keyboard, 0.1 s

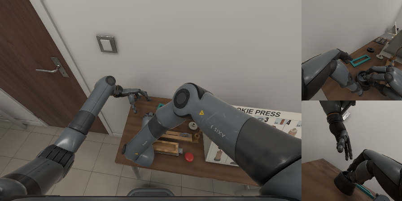R -10 647 378, 12 63 77, 12 -77 62, 0, tips 17 37 123, 24 52 125, 6 51 124, -14 43 56. L -49 606 432, 51 74 -43, -65 1 -76, 92, tips 17 7 124, 29 -101 125, 6 -101 125, -13 -40 67. Base. Head 0 53. Camera 699, 0 79 61, 100 0 0

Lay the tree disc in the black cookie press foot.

R> thumb 0 -1 0 index 0 1 0
